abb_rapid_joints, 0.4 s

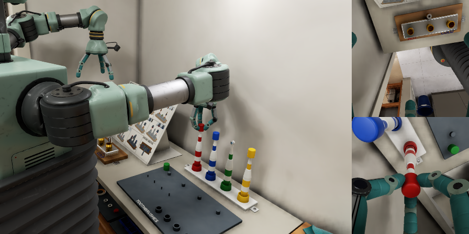R joints 98 28 -98 61 -116 108 80, 631 -232 202, 0 1 -100, -14 99 1, 16, tips 0 -16 144, 14 9 144, -13 8 144. L joints 114 36 -101 71 -116 123 -98, 577 272 338, 0 0 -100, 0 -100 0, 142, tips 0 82 147, 71 -41 147, -71 -41 147. Torso joints 376. Base. Camera -285 -644 593, 81 47 -34, 52 -85 7
T_ROB_R: MoveAbsJ [97.6,27.7,-97.9,61.1,-116.4,108.3,80.3], vmax, fine, tool0;
T_ROB_R: g_MoveTo 16.4;
T_ROB_R: Set_thumb [0.0,-15.9,144.0];
T_ROB_R: Set_index [14.2,9.5,144.5];
T_ROB_R: Set_middle [-13.4,8.1,143.7];
T_ROB_L: MoveAbsJ [114.1,35.5,-100.9,71.0,-115.5,123.3,-97.8], vmax, fine, tool0;
T_ROB_L: g_MoveTo 142.1;
T_ROB_L: Set_thumb [0.0,82.0,146.6];
T_ROB_L: Set_index [71.1,-41.0,146.5];
T_ROB_L: Set_middle [-71.1,-41.0,146.5];
Set_torso [375.8];
Set_base [0.0,0.0,0.0];

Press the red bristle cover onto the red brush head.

T_ROB_R: MoveAbsJ [97.7,27.7,-97.9,61.1,-116.4,108.3,80.2], vmax, fine, tool0;
T_ROB_R: g_MoveTo 32.3;
T_ROB_R: Set_thumb [0.0,16.6,120.5];
T_ROB_R: Set_index [-25.3,-14.3,105.5];
T_ROB_R: Set_middle [23.9,-13.8,106.8];
Set_base [0.1,0.2,0.0];
